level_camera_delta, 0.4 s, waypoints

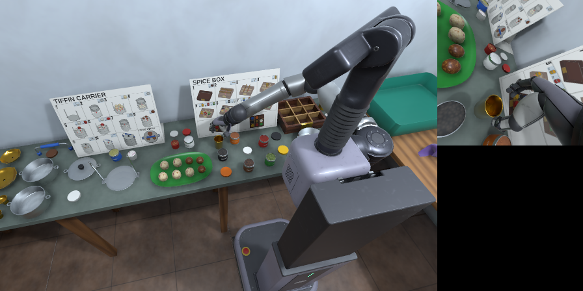R -16 823 729, 0 100 0, -79 0 61, 54, tips 13 6 104, 20 72 105, 5 72 105, -8 33 56. Base. Camera 916, -2 78 62, 100 2 0

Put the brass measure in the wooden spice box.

R496525498500501500499t500500500i500500500m500500500r500500499 B500500500
